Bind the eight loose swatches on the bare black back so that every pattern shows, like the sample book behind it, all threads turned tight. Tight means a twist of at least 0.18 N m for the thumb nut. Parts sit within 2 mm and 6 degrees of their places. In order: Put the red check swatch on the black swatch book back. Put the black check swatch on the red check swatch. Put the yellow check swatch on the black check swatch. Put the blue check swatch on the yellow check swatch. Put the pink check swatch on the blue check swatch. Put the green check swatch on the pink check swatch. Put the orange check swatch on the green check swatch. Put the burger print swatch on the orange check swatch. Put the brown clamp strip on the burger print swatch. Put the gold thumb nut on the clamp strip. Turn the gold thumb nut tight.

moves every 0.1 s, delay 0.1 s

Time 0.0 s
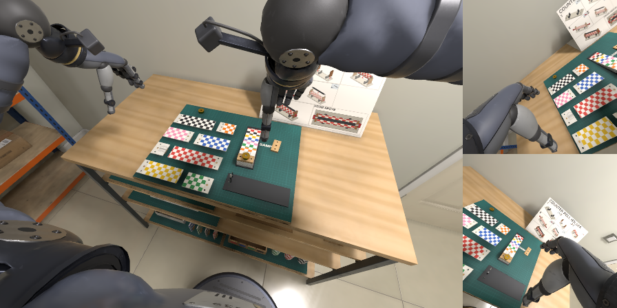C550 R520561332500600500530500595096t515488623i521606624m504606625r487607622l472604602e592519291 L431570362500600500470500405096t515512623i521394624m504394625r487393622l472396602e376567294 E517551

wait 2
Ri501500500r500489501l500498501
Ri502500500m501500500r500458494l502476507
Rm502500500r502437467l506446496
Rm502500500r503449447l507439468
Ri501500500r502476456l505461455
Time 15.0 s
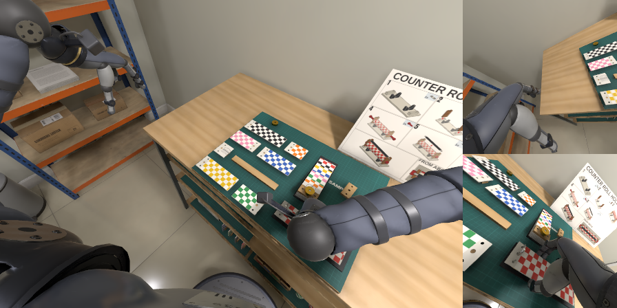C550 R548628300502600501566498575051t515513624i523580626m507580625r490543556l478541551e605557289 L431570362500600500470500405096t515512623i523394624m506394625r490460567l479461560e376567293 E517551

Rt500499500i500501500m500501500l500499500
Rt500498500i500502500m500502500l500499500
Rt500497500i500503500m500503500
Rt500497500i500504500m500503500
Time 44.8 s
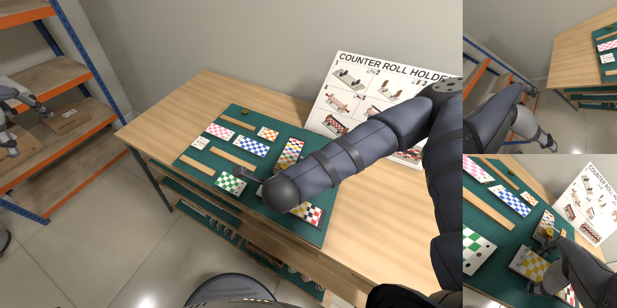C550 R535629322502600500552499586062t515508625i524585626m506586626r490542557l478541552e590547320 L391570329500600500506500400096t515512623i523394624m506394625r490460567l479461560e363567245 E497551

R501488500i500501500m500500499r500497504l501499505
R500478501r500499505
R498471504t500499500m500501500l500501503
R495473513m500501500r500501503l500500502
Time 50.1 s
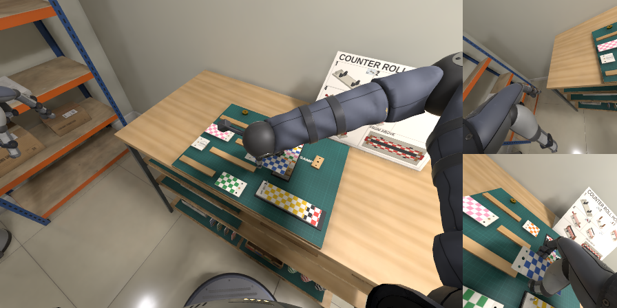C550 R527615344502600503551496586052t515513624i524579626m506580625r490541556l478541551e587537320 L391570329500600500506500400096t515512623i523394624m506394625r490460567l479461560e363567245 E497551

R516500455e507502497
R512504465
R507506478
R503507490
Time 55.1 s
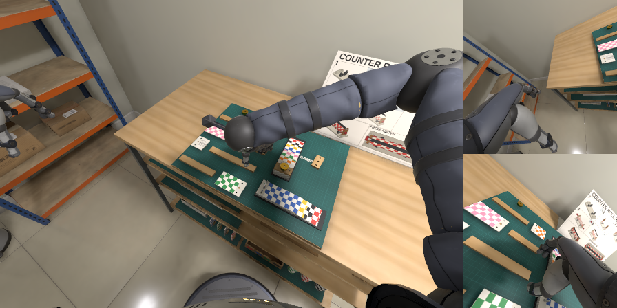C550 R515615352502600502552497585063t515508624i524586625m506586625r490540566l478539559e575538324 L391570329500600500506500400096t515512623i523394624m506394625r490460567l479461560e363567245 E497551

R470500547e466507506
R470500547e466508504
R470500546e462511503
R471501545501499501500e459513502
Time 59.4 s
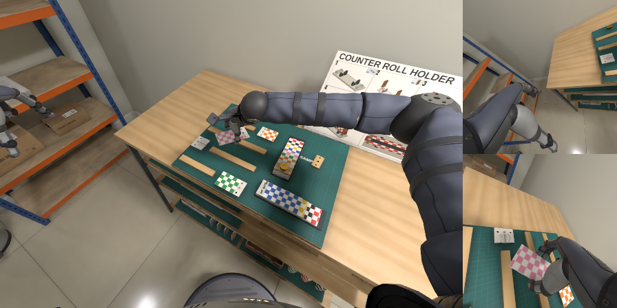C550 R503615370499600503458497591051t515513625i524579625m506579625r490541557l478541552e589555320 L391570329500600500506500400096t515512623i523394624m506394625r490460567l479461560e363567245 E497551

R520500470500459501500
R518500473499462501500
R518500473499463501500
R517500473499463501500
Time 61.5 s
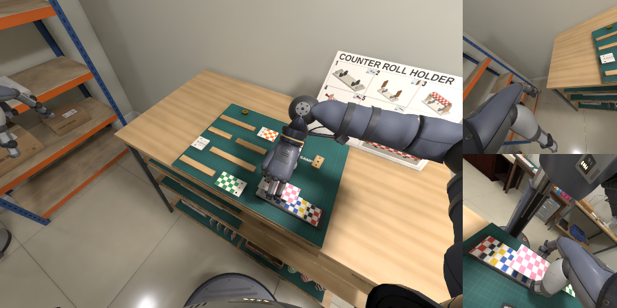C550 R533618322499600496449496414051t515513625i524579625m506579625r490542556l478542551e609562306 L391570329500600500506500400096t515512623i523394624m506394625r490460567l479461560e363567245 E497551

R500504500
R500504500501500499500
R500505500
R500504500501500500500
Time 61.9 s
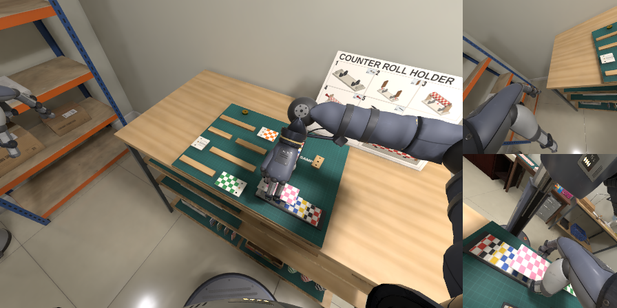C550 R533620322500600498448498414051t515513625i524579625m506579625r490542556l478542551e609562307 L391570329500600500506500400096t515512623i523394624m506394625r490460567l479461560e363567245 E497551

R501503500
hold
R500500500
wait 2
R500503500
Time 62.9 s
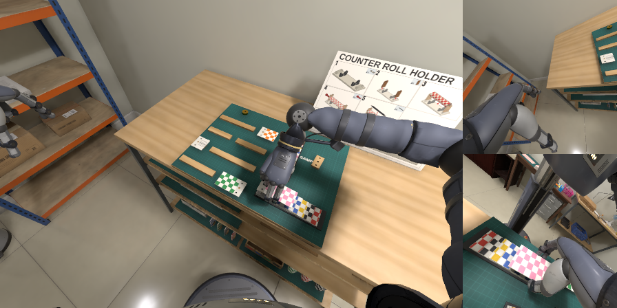C550 R533625323499600498448498414051t515513625i524579625m506579625r490542556l478542551e608564306 L391570329500600500506500400096t515512623i523394624m506394625r490460567l479461560e363567245 E497551

R500509499t501510499i499496499m500496499r500501499
R500504500t500503500i500499500m500499500r500501500
Rt500499500i500501500m500501500r500499500
Rt500498500i500502500m500502500r500499500
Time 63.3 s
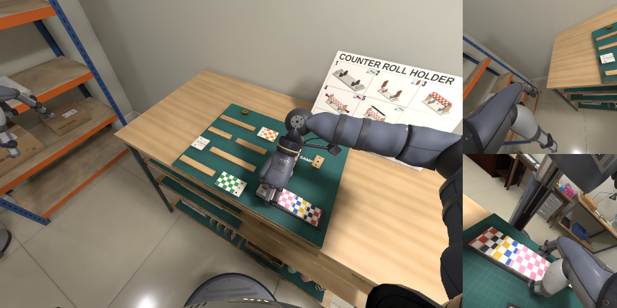C550 R533628323499600498449498414053t515512625i524580625m506580625r490543556l478542551e608566306 L391570329500600500506500400096t515512623i523394624m506394625r490460567l479461560e363567245 E497551

Rt500497500i500503500m500503500
Rt500496500i500504500m500504500
Rt500497500r500500501l500500501
Rt500499500r500499502l500499501
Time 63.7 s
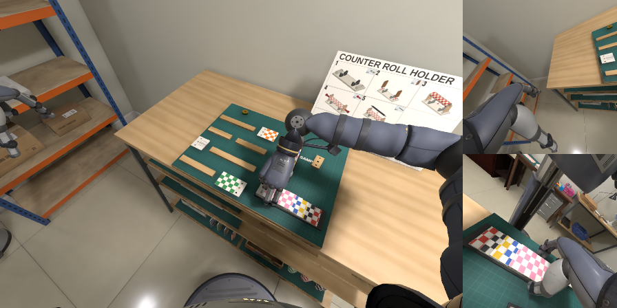C550 R533628322499600498448498414060t515509625i524584625m507584625r490541556l478542551e608566306 L391570329500600500506500400096t515512623i523394624m506394625r490460567l479461560e363567245 E497551

R500499500i500501500m500501500r500499506l500498505
R500494500r500499504l500499503
R500488500t500499500i500501500m500501500r500500503
R498479500m500501500r500500502l501499503e501489502
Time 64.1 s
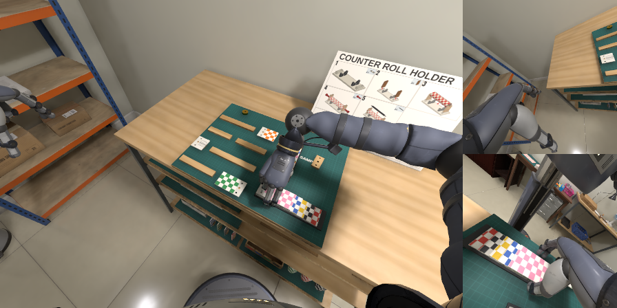C550 R533626322499600498448498414062t515508625i524585625m507585625r490540561l478540555e608566306 L391570329500600500506500400096t515512623i523394624m506394625r490460567l479461560e363567245 E497551

R494473502i500501500m500501500e498486505
R482475505499500500500r500500502l501499503
R469482509r500500502l500500502
R457490513r500500502
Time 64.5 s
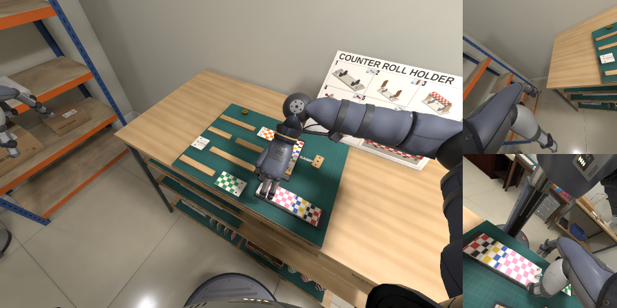C550 R528616324499600498448498414063t515507625i524586625m507586625r490540564l479539558e606561309 L391570329500600500506500400096t515512623i523394624m506394625r490460567l479461560e363567246 E497551

R450497515r500500502e459499525
R449500515
R453501513
R464507510
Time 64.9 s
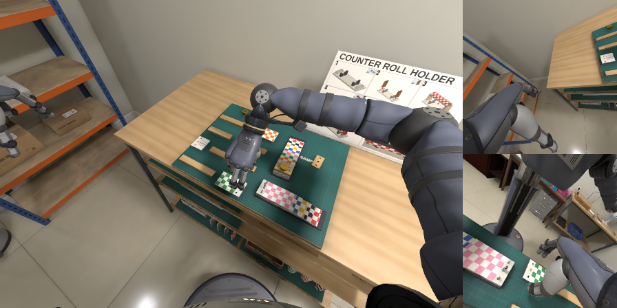C550 R508615330500600497448497414063t515507625i524586625m507586625r490540566l479539559e589561319 L391570329500600500506500400096t515512623i523394624m506394625r490460567l479461560e363567245 E497551

R477514506501500501500
R490520503
R498521501
R501517500
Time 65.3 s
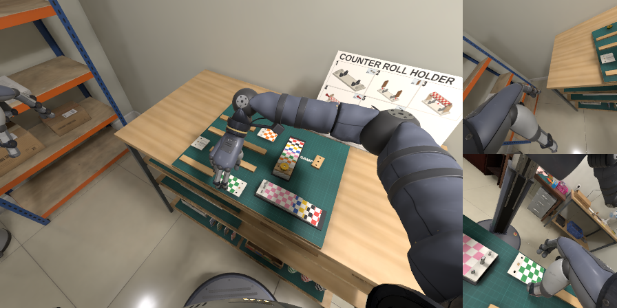C550 R499621332499600498448497414063t515507625i524586625m507586625r490540566l479539559e578565322 L391570329500600500506500400096t515512623i523394624m506394625r490460567l479461560e363567245 E497551

R500511500
R500505500e500499500
hold
hold
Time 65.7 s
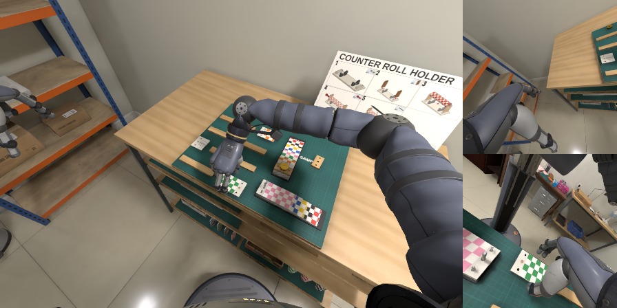C550 R499626332499600498448498414063t515507625i524586625m507586625r490540566l479539559e578568322 L391570329500600500506500400096t515512623i523394624m506394625r490460567l479461560e363567245 E497551

hold
R500502500
R500504500
R500508499
R500510499
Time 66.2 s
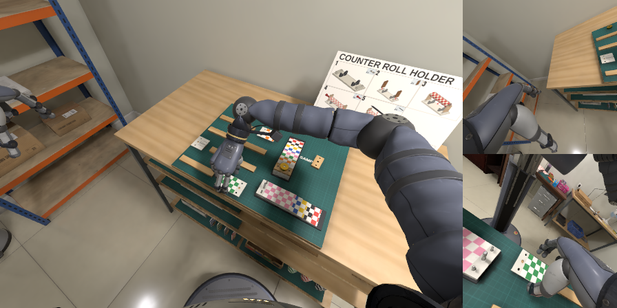C550 R499627332499600498448498414063t515507625i524586625m507586625r490540566l479539559e578568322 L391570329500600500506500400096t515512623i523394624m506394625r490460567l479461560e363567245 E497551

R500509499
R500506500t500503500i500496500m500496500
Rt500510500i500495500m500495500
Ri500495500m500495500
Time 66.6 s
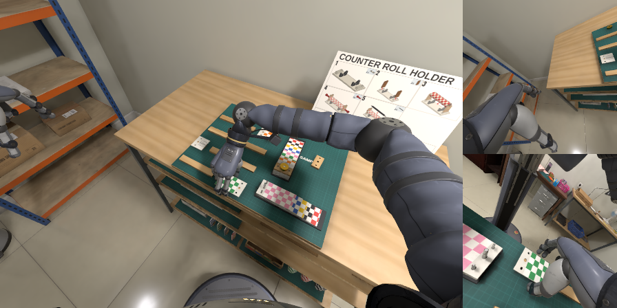C550 R499630332499600498448498414062t515508625i524585625m507585625r490540566l479539559e577570322 L391570329500600500506500400096t515512623i523394624m506394625r490460567l479461560e363567245 E497551

Rt500504500i500495500m500495500
Rt500499500i499499500m500499500
Rt500504499i499497500m500497499r500500499l500500499
Rt501511499i499496500m500496499r500500497l501500497
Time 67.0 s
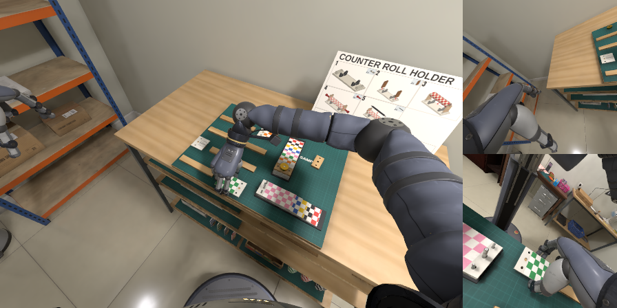C550 R499630332499600498448498414054t515512625i524581625m507581626r490540566l479539559e577570322 L391570329500600500506500400096t515512623i523394624m506394625r490460567l479461560e363567245 E497551

Rt501512499
R501499500t501512499i500494499m500494499r500500497
R501495500i500493499r500500497l501500498
R500489500l500500498
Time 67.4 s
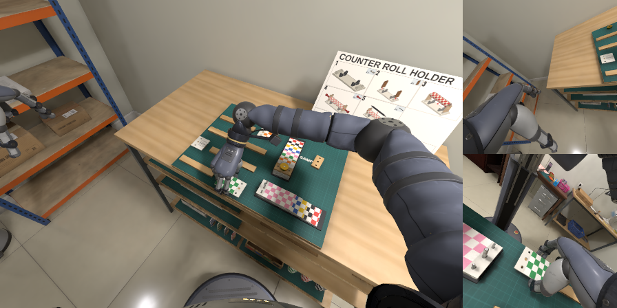C550 R499630332499600498448498414052t515514624i524581626m507581625r490540563l479539557e577570322 L391570329500600500506500400096t515512623i523394624m506394625r490460567l479461560e363567245 E497551

R500479500t500512499r500500497l500500498
R501472499500502500500r500500497l500500498
R504472498499510500500e515484499
R508477498499519500500r499501498l500501498
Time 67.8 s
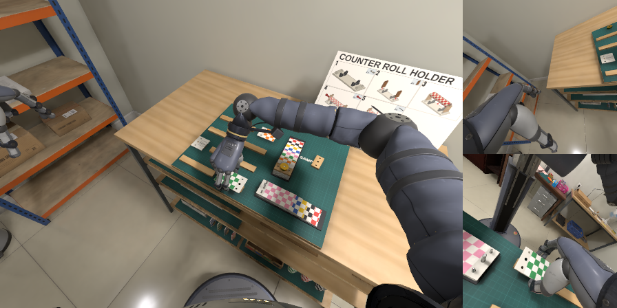C550 R499622332499600498448498415051t515514625i524580625m507580625r491540559l479539554e579566322 L391570329500600500506500400096t515512623i523394624m506394625r490460567l479461560e363567245 E497551

R513486497500532500500
R517494496500542500500
R519498495500548500500m499494499r500501499l500501499e553491472
R519499494500549501500e547486471
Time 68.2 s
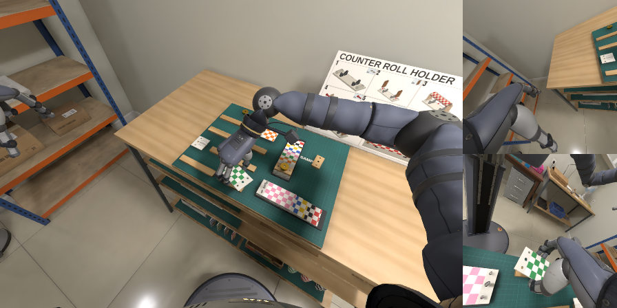C550 R504615331498600499417498445051t515514625i524580625m507580625r490541558l479540552e595562316 L391570329500600500506500400096t515512623i523394624m506394625r490460567l479461560e363567245 E497551

R516499494500545501500e537486474
R514499494499541501500r500501499l500501499e529489477
R513499495499539501500e523499479
R514500496500540500500e519513480
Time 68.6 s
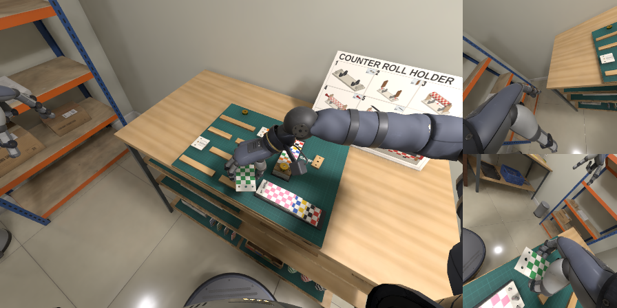C550 R511615329497600500400497508051t515514625i524580625m506580625r490542557l478541551e611556305 L391570329500600500506500400096t515512623i523394624m506394625r490460567l479461560e363567245 E497551

R516500496500542499500e514519483
R517499496500545500500
R517499496500547500500
R517499497501549500500
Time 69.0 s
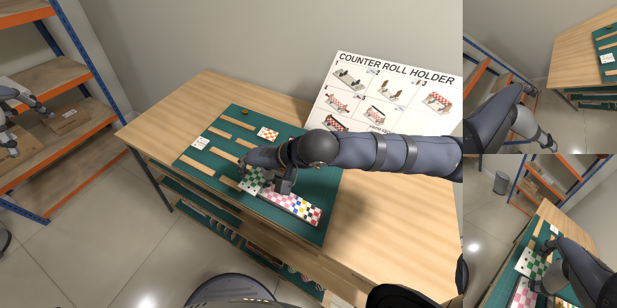C550 R517615327498600501423497564051t515514625i524580625m506580625r490542556l478542551e617562298 L391570329500600500506500400096t515512623i523394624m506394625r490460567l479461560e363567245 E497551

R517500497501550499500
R517500496500550499500e473518522
R518500495500549499500e467517524
R516500496500545499500e468512523
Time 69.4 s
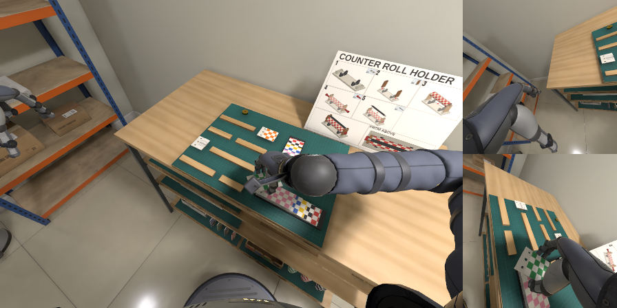C550 R525615325499600503484497599051t515514625i524580625m506580625r490542556l478542551e611570302 L391570329500600500506500400096t515512623i523394624m506394625r490460567l479461560e363567245 E497551

R513501496500539499500e470497524
R511502497500531498500e474476525
R508504498499522498500e481469521
R505506500499514499500e488477513
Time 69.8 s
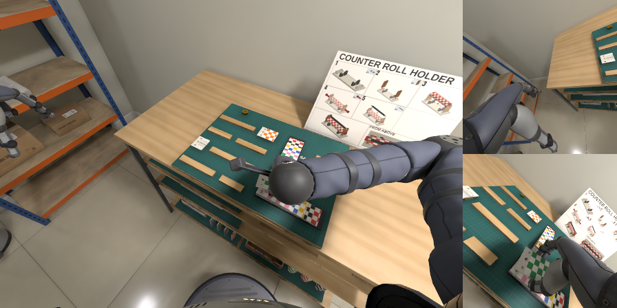C550 R531615323500600504540496592051t515514625i524580625m506580625r490542556l478542551e600569312 L391570329500600500506500400096t515512623i523394624m506394625r490460567l479461560e363567245 E497551

R503507500e493487506
R502507500500502499500e496492504
R501505499e497494503
R500503500e498495502
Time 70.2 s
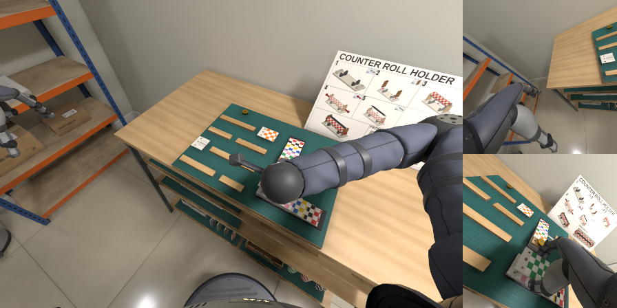C550 R533618323502600504551496586051t515514625i524580625m506580625r490542556l478542551e597562315 L391570329500600500506500400096t515512623i523394624m506394625r490460567l479461560e363567245 E497551

hold
hold
hold
R500501499
R500502499e498495502
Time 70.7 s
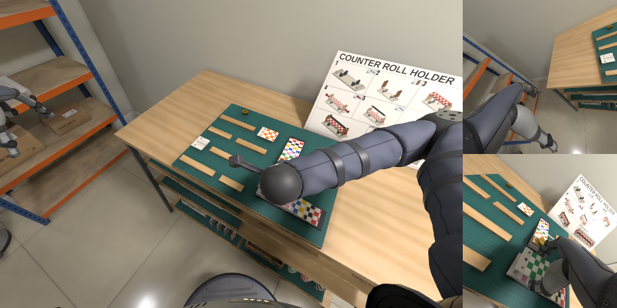C550 R533618323502600504551496586051t515514625i524580625m506580625r490542556l478542551e596560316 L391570329500600500506500400096t515512623i523394624m506394625r490460567l479461560e363567245 E497551

R499504500e497493503
R499504500e496492503
R500505500e497494502
R501504500e498493502
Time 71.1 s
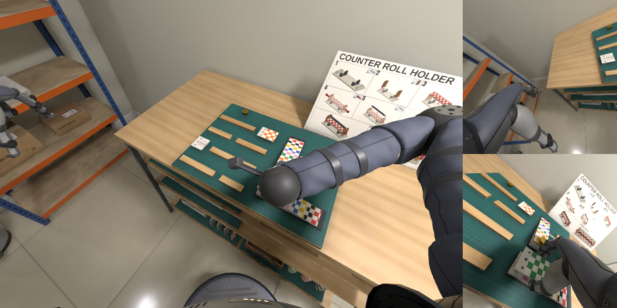C550 R532620323502600504551496586051t515514625i524580625m506580625r490542556l478542551e595558317 L391570329500600500506500400096t515512623i523394624m506394625r490460567l479461560e363567245 E497551

Re496492502
hold
R499500500
hold
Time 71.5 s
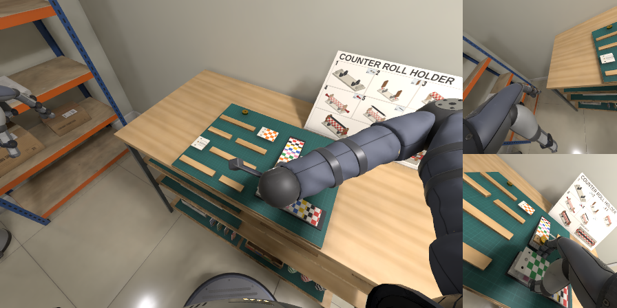C550 R532621323502600504551496586051t515514625i524580625m506580625r490542556l478542551e594556317 L391570329500600500506500400096t515512623i523394624m506394625r490460567l479461560e363567245 E497551

hold
hold
R500502500
R500506500e498500501
R500511500
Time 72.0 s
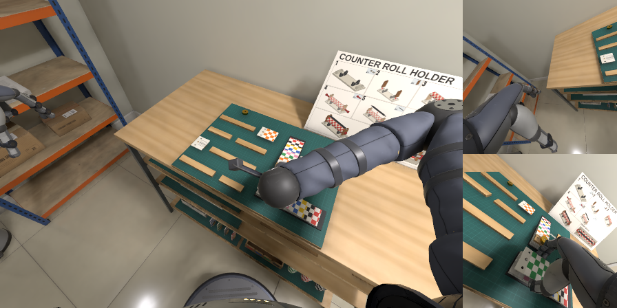C550 R532622323502600504551496586051t515514625i524580625m506580625r490542556l478542551e594556317 L391570329500600500506500400096t515512623i523394624m506394625r490460567l479461560e363567245 E497551

R501513500
R501512500500501500500
R500508500t501507499i499496500m500496499r500501500
R500506500t500497500i500501500m500502500
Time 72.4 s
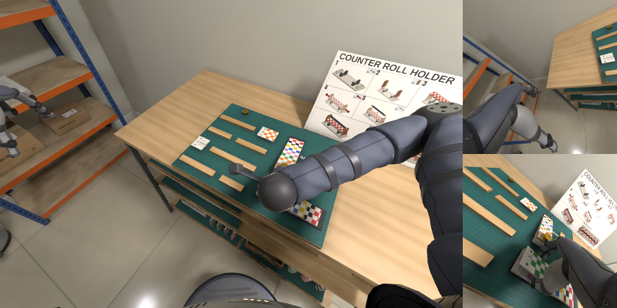C550 R532626323502600504552496586042t514520624i524577625m506577625r490542556l478542551e593558318 L391570329500600500506500400096t515512623i523394624m506394625r490460567l479461560e363566245 E497551

R501506500t500493500i500503500m500503500r500499500
Rt500491501i501505500m500505501r500499500
Rt501490501i500506500m500506500
Rt501491501
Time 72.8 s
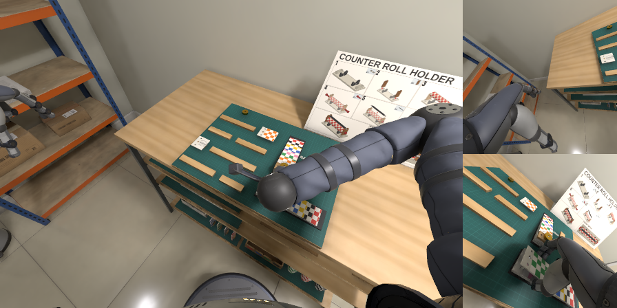C550 R532626323502600504552496585047t514518623i524580625m506580625r490542556l478542551e593558318 L391570329500600500506500400096t515512623i523394624m506394625r490460567l479461560e363567245 E497551

Rt501490501m500502500
Rt501489501i500501500
Rt501488501
Rt501487501
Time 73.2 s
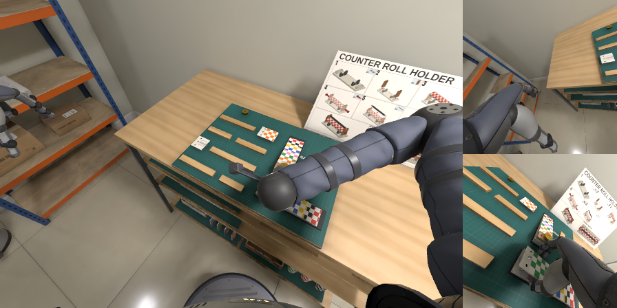C550 R532626324502600504552496585054t514516624i524584625m506585625r490542556l478542551e593558318 L391570329500600500506500400096t515512623i523394624m506394625r490460567l479461560e363567245 E497551

R500501500t500496500m500501500r500500502l500499501
R500494500t500502500r500500504l500499503
R500488500t500501500r500498510l501498509
R500480502t500505500i500498500m500498500r500499507l501498507e500483501
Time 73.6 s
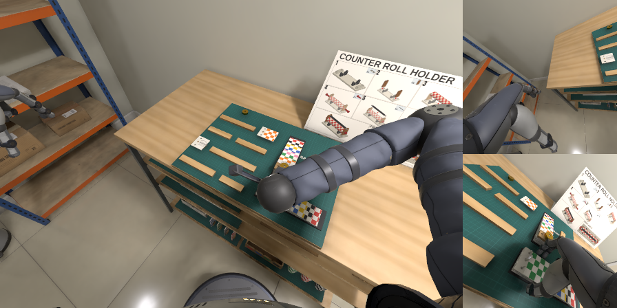C550 R532626323502600504552496585065t515505625i524584625m506585625r490542558l478541552e593558318 L391570329500600500506500400096t515512623i523394624m506394625r490460567l479461560e363566245 E497551

R501475506t500501500i500502500m500501500r500500502l501498503e500470502
R501477516r500500502l500500502e503470499
R502483527l500500501e507478496
R504490540
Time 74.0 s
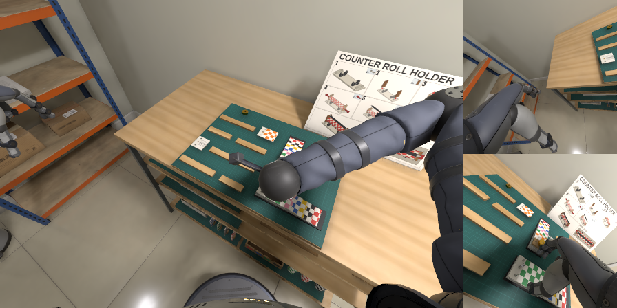C550 R533617326502600504552496585063t515508625i524585625m506585625r490541564l479539558e594548318 L391570329500600500506500400096t515512623i523394624m506394625r490460567l479461560e363566245 E497551

R505496548
R505500552
R504499553500499500500e502496499
R504499553e498495501
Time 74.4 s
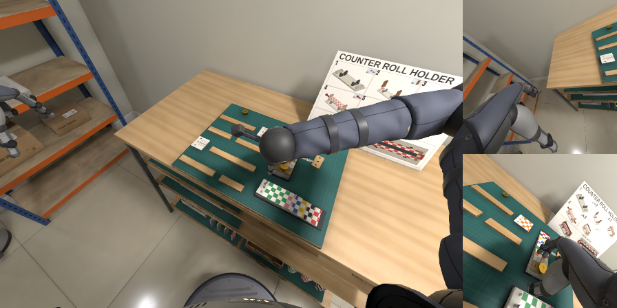C550 R534615345502600503552496585064t515507625i524586625m506586625r490540566l479539559e597545316 L391570329500600500506500400096t515512623i523394624m506394625r490460567l479461560e363567245 E497551

R505499552500500501500e494497503
R505500552e493500504
R504500552e487502507
R504502548e487505507
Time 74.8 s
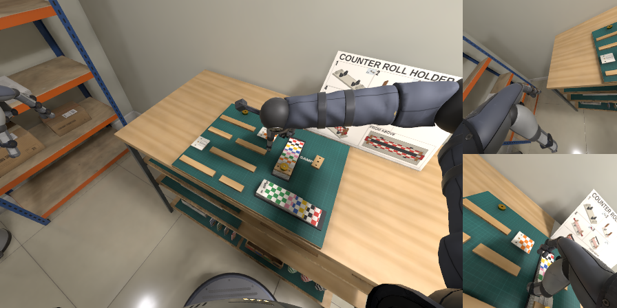C550 R536615368501600502552497586064t515507625i524586625m506586625r490540566l479539559e595544317 L391570329500600500506500400096t515512623i523394624m506394625r490460567l479461560e363567245 E497551

R503504543e486504507
R502510530500500500500e488509506
R501516518e490511505
R501520507e494511503
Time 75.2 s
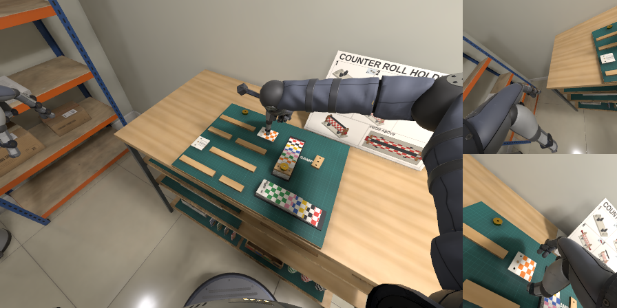C550 R538616385501600502552498586064t515507625i524586625m506586625r490540566l479539559e589546320 L391570329500600500506500400096t515512623i523394624m506394625r490460567l479461560e363567245 E497551

R501521502e496510502
R500517500
R500510500
R500504499
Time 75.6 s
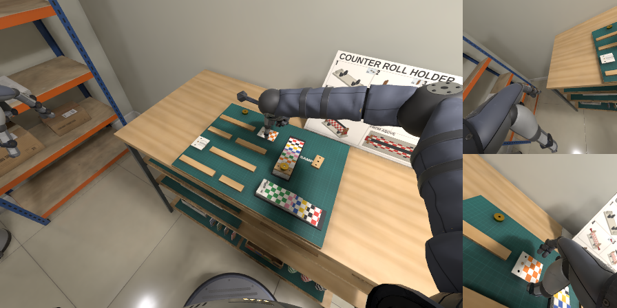C550 R538624388501600502552498586064t515507625i524586625m506586625r490540566l479539559e587550321 L391570329500600500506500400096t515512623i523394624m506394625r490460567l479461560e363566245 E497551

R500502499
hold
hold
R500502500
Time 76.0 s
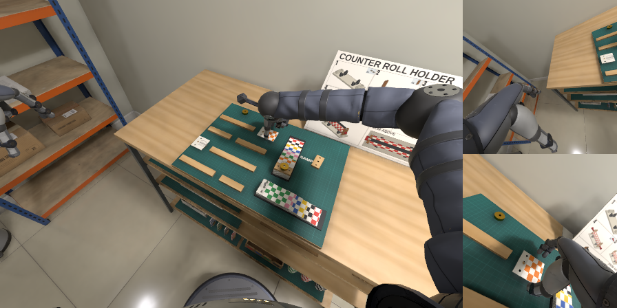C550 R538625388501600502552497586064t515507625i524586625m506586625r490540566l479539559e587551321 L391570329500600500506500400096t515512623i523394624m506394625r490460567l479461560e363566245 E497551

R500504500
R500507500
R499509499
R499509500
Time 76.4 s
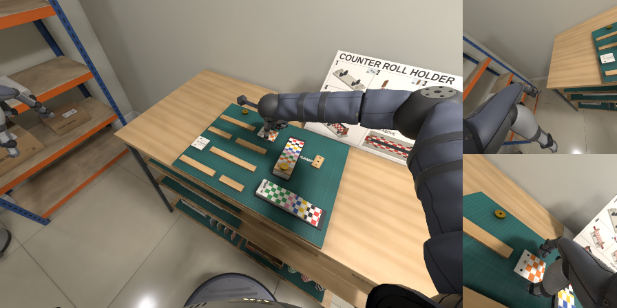C550 R538628387501600502552498586064t515507625i524586625m506586625r490540566l479539559e587552321 L391570329500600500506500400096t515512623i523394624m506394625r490460567l479461560e363566245 E497551

R500506500
hold
hold
Rt500503500i500495500m500496500
R500500500t500510500i500494500m500495500
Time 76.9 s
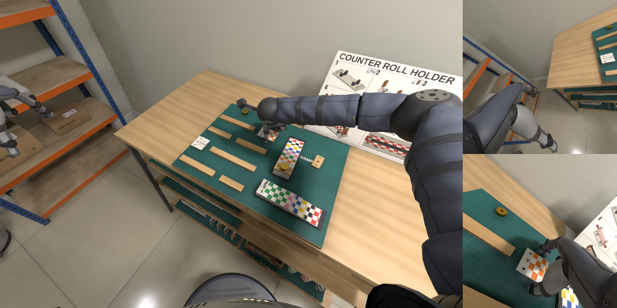C550 R538630387501600502552497586064t515507625i524586625m506586625r490540566l479539559e586553321 L391570329500600500506500400096t515512623i523394624m506394625r490460567l479461560e363566245 E497551

Ri500494500
Rt500503500i500495500m500495500
Rt500499500i500499500m500499500
Rt501504499i500498500m500498499r500500499l500500499
